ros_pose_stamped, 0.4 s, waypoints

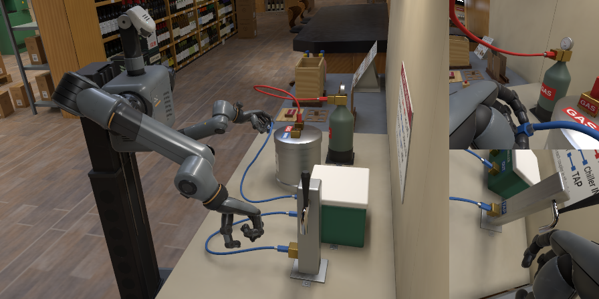R 481 -559 234, 19 -37 -91, 80 60 -7, 18, tips 17 23 107, 26 70 109, 6 44 75, -13 40 66. L 490 239 201, 70 -23 -67, -41 -90 -12, 0, tips 15 -32 107, 25 -58 110, 6 -36 88, -13 -40 60. Base. Camera 608 -1355 872, -18 89 -42, 98 15 -9
right_pose: {position: {x: 0.4812, y: -0.5592, z: 0.2338}, orientation: {x: 0.432, y: 0.877, z: -0.125, w: 0.169}}
right_gripper: {position: 0.0177}
right_thumb: {thumb_x: 0.0174, thumb_y: 0.0229, thumb_z: 0.1074}
right_index: {index_x: 0.0261, index_y: 0.0703, index_z: 0.1087}
right_middle: {middle_x: 0.0056, middle_y: 0.0439, middle_z: 0.0747}
right_ring: {ring_x: -0.0131, ring_y: 0.0405, ring_z: 0.0662}
left_pose: {position: {x: 0.4903, y: 0.2385, z: 0.2013}, orientation: {x: 0.888, y: -0.217, z: 0.404, w: 0.030}}
left_gripper: {position: 0.0000}
left_thumb: {thumb_x: 0.0149, thumb_y: -0.0319, thumb_z: 0.1067}
left_index: {index_x: 0.0250, index_y: -0.0585, index_z: 0.1100}
left_middle: {middle_x: 0.0056, middle_y: -0.0365, middle_z: 0.0878}
left_ring: {ring_x: -0.0132, ring_y: -0.0401, ring_z: 0.0596}
base: {forward: 0.0000, left: 0.0000, turn_left: 0.000}

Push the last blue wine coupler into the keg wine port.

right_pose: {position: {x: 0.4813, y: -0.5591, z: 0.2336}, orientation: {x: 0.432, y: 0.877, z: -0.125, w: 0.169}}
right_gripper: {position: 0.0176}
right_thumb: {thumb_x: 0.0166, thumb_y: 0.0227, thumb_z: 0.1081}
right_index: {index_x: 0.0263, index_y: 0.0712, index_z: 0.1095}
right_middle: {middle_x: 0.0056, middle_y: 0.0438, middle_z: 0.0741}
right_ring: {ring_x: -0.0133, ring_y: 0.0405, ring_z: 0.0658}
left_pose: {position: {x: 0.5037, y: 0.1746, z: 0.2828}, orientation: {x: 0.842, y: -0.046, z: 0.519, w: 0.140}}
left_thumb: {thumb_x: 0.0208, thumb_y: -0.0487, thumb_z: 0.0988}
left_index: {index_x: 0.0240, index_y: -0.0408, index_z: 0.0976}
left_middle: {middle_x: 0.0056, middle_y: -0.0369, middle_z: 0.0890}
left_ring: {ring_x: -0.0132, ring_y: -0.0402, ring_z: 0.0595}
base: {forward: 0.0001, left: 0.0000, turn_left: 0.000}
